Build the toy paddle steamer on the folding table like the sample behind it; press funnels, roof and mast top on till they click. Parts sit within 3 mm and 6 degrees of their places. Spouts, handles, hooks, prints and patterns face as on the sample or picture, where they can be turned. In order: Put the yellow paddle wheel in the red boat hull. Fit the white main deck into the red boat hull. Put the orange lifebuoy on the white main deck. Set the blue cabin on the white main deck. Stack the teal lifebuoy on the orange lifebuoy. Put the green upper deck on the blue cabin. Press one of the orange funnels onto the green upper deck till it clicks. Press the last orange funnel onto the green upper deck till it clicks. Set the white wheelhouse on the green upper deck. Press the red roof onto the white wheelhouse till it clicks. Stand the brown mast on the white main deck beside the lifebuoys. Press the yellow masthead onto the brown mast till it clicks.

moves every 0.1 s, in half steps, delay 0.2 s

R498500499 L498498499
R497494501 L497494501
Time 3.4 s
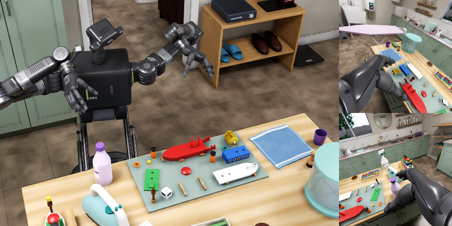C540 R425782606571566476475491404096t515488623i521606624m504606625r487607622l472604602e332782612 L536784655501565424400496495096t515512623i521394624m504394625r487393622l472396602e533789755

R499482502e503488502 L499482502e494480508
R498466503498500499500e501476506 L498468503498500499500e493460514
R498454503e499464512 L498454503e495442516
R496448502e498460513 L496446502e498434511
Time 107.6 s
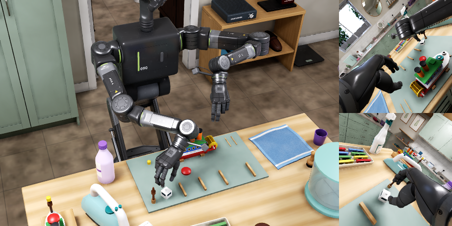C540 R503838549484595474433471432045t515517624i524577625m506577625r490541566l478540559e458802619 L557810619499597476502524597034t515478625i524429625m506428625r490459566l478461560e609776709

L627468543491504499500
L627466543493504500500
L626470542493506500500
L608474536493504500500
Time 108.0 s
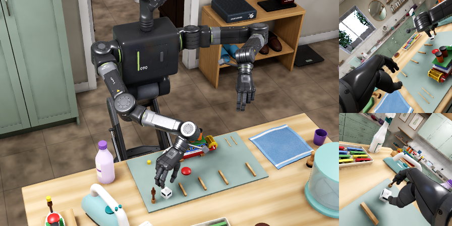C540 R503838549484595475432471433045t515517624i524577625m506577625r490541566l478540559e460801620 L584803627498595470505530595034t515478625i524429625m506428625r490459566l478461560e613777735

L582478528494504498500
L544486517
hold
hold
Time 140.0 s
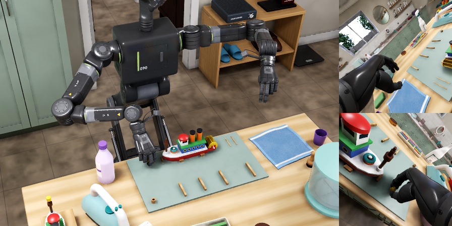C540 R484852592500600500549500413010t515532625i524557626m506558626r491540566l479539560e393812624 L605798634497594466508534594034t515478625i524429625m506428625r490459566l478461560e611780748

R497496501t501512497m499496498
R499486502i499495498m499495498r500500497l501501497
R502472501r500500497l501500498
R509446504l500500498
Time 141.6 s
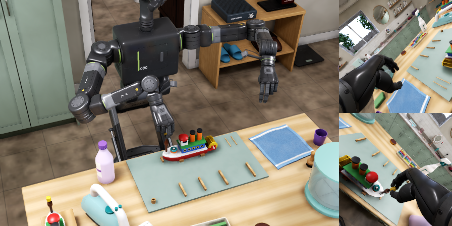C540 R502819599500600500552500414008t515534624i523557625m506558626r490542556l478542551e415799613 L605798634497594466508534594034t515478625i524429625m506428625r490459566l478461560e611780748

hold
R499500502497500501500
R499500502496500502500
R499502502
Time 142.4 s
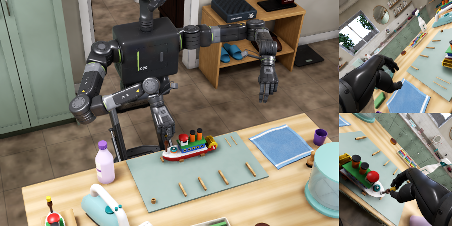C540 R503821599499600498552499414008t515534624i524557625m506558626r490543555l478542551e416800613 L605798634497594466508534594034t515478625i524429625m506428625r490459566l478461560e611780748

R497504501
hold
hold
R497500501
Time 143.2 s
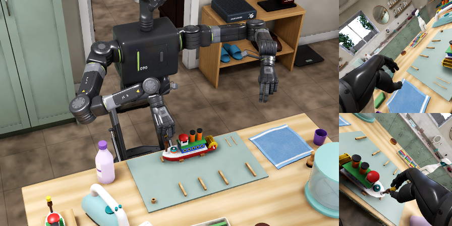C540 R503821599499600498552499414008t516534624i524557625m506558625r490543555l478542551e416800613 L605798634497594466508534594034t515478625i524429625m506428625r490459566l478461560e611780748

hold
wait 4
R494498501
hold
hold
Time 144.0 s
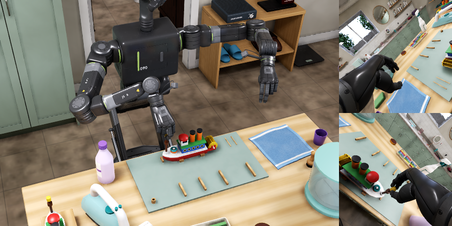C540 R503820599499600498552499414008t515534624i524557625m506558626r490543555l478542551e416799613 L605798634497594466508534594034t515478625i524429625m506428625r490459566l478461560e611780748

hold
R497498501499500497500
R496500499498500496500
R496502499
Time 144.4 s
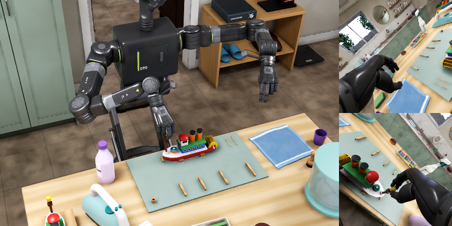C540 R502820599499600498552499414008t515534624i524557625m506558626r490543555l478542551e415799613 L605798634497594466508534594034t515478625i524429625m506428625r490459566l478461560e611780748

R496504499
R497506501
R497506501
R497504501
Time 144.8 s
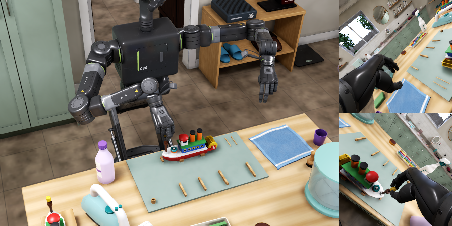C540 R502821598500600497552498414008t515534624i524557625m506558626r490543555l478542551e414800614 L605798634497594466508534594034t515478625i524429625m506428625r490459566l478461560e611780748

hold
hold
R497508501t500513496i499493498m500493497r500500501
R497512501t501521492i498489496m500489494l500500501
R496518502t501524491i498488496m499488494
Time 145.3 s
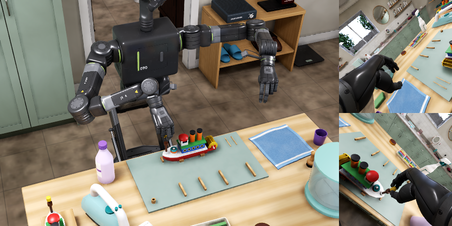C540 R502822598500600497552497414008t515534624i524557625m506558625r490543555l478542551e414801614 L605798634497594466508534594034t515478625i524429625m506428625r490459566l478461560e611780748

R496520502t501524490
R497522501r500500499l501500500
R497522501m500488494e492506502
hold
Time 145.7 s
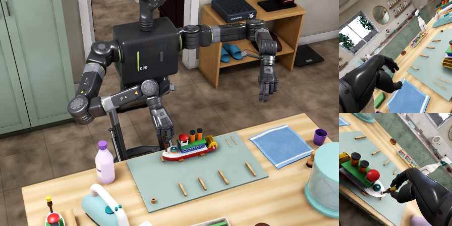C540 R502824598501600497552497414006t515535624i525555625m505557625r490543557l478542552e413802614 L605798634497594466508534594034t515478625i524429625m506428625r490459566l478461560e611780748

R496520499502500501500t503522491i496489495
R496510499
R496502499
R498496499
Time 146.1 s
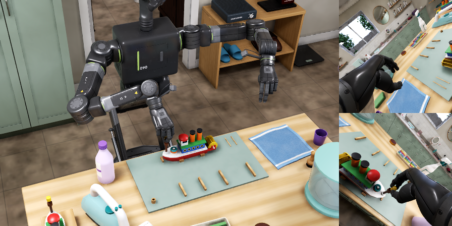C540 R502824598502600496552496414005t515537623i525555625m506558625r490543556l478542551e413801614 L605798634497594466508535593034t515478625i524429625m506428625r490459566l478461560e611780748

R498492499
hold
hold
hold
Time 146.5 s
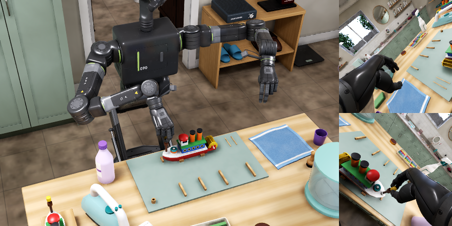C540 R502823598501600497552497414006t515536623i523556625m506558625r490543556l478542551e413801614 L605798634497594466508534594034t515478625i524429625m506428625r490459566l478461560e611780748

R499498504
R501500506t502517494i498491497m500490496
R501500506t500506498i499497499m500497499
Rt500499500i500501500m500501500
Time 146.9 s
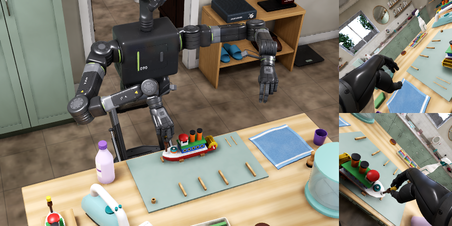C540 R502823599501600497552497414006t515536623i523556625m506558625r490543556l478542551e414801614 L605798634497594466508534594034t515478625i524429625m506428625r490459566l478461560e611780748

Rt500499500m500501500
Rt500498500i500501500m500502500
Rt500498500i500502500m500502500
Rt500494500i500507500m500506500r500499501l500499501
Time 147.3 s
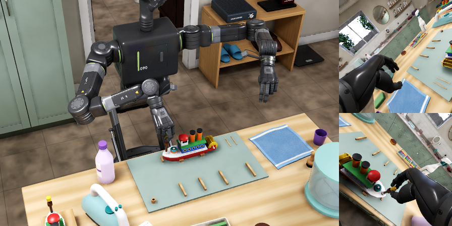C540 R502823599501600497552497414010t515534624i524558626m506560626r490543556l478542551e414801614 L605798634497594466508534594034t515478625i524429625m506428625r490459566l478461560e611780748

Rt500491500i500512499m500510499r500499502l500500503
Rt500493501i500509500m501507500r500498506l501498505
Ri500504500r500499504l500499503
Rr500497504l501497504
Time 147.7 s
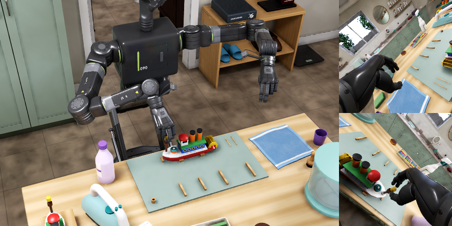C540 R502823599501600497552497414025t515527624i524567625m506568625r490542558l478541553e414801614 L605798634497594466508534594034t515478625i524429625m506428625r490459566l478461560e611780748

Rr500498503
Rr500499503l501499503
hold
R496494499r500500502
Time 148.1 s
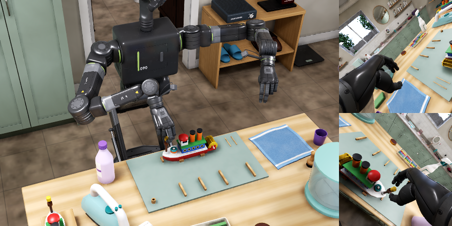C540 R502823599501600497552497414029t515525624i524569626m506569626r490539563l479538558e414801614 L605798634497594466508534594034t515478625i524429625m506428625r490459566l478461560e611780748

R491482499498498499500r500501502l500501501
R482468495t500498500i500502500m500502500
R464456486495494497500t500497500i500503500
R444450475492492494500m500502500
R427450469490490493500
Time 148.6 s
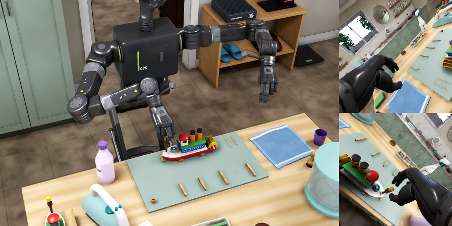C540 R501820598501600497552496415029t515525625i524569626m507570626r490540566l479539559e413800614 L605798634497594466508534594034t515478625i524429625m506428625r490459566l478461560e611780748

R418452465489488491500t500498500i500502500m500502500
R413454464489486491500t500493500i500507500m500507500e401482538
R418456465489488491500t500488500i500512500m500512500e409480540
R433464470490490493500t500484500i500516500m500516500
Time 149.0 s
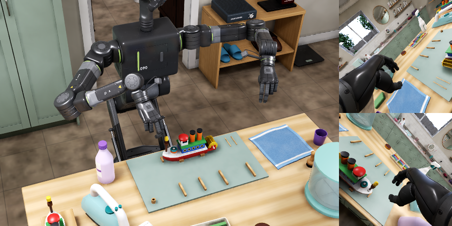C540 R488810592506599490558488419035t515522625i524572626m507572626r490540566l479539560e397796617 L605798634497594466508534594034t515478625i524429625m506428625r490459566l478461560e611780748

R448474477492492494500t500485500i500514500m500514500
R470484487
hold
hold
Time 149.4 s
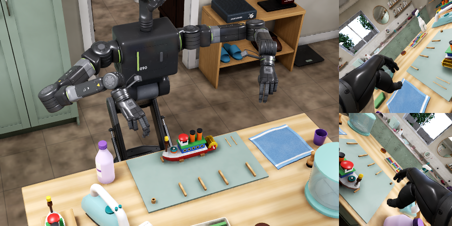C540 R474803586513598484563480425067t514506625i524588626m507588626r490540566l479539560e382793625 L604798634497594466508534594034t515478625i524429625m506428625r490459566l478461560e611780748

hold
hold
hold
hold
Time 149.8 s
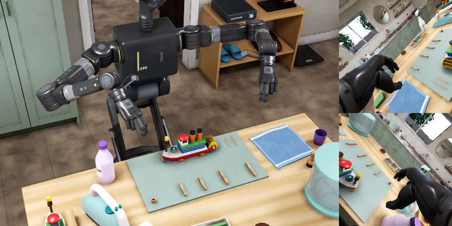C540 R473802585513598483563479426075t514501625i524592626m507592626r490540566l479539560e381793626 L605798634497594466508534594034t515478625i524429625m506428625r490459566l478461560e611780748

hold
hold
hold
hold
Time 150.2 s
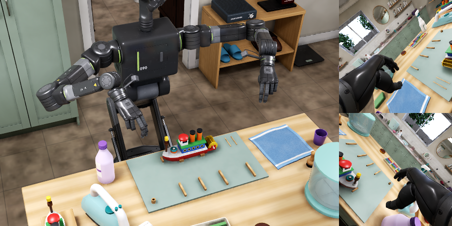C540 R473802585513598483563479425075t514501625i524592626m507592626r490540566l479539560e381793626 L605798634497594466508534594034t515478625i524429625m506428625r490459566l478461560e611780748

hold
hold
hold
hold
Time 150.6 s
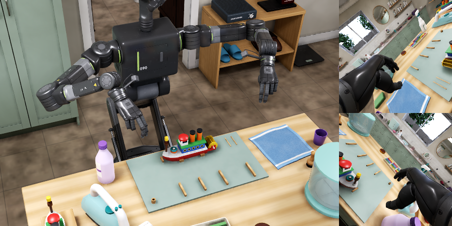C540 R473802585513598483563479425075t514501625i524592626m507592626r490540566l479539560e381793626 L605798634497594466508534594034t515478625i524429625m506428625r490459566l478461560e611780748

done
